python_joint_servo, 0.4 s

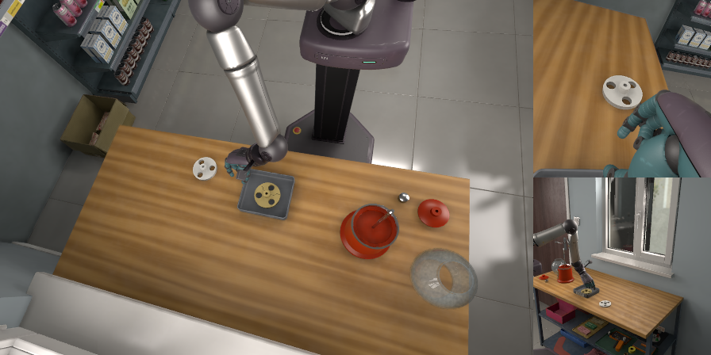R joints 42 68 28 105 71 -60 5, 467 -255 84, 32 -12 -94, -36 -93 -1, 20, tips 15 22 124, 15 71 125, 6 44 74, -10 40 66, -22 39 59. Torso joints 839. Base. Camera 735 28 939, -31 -20 -93, -23 96 -14
arm.servo_j([0.736, 1.185, 0.487, 1.833, 1.231, -1.048, 0.092])
arm.gripper.move(0.020)
arm.move_thumb(0.015, 0.022, 0.124)
arm.move_index(0.015, 0.071, 0.125)
arm.move_middle(0.006, 0.044, 0.074)
arm.move_ring(-0.010, 0.040, 0.066)
arm.move_little(-0.022, 0.039, 0.059)
torso.move(0.839)
base.move(0.000, 0.000, 0.000)

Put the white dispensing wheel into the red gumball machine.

arm.servo_j([0.887, 1.198, 0.439, 1.670, 1.335, -0.983, -0.040])
arm.gripper.move(0.021)
arm.move_index(0.015, 0.072, 0.125)
arm.move_middle(0.006, 0.044, 0.073)
arm.move_little(-0.021, 0.039, 0.060)
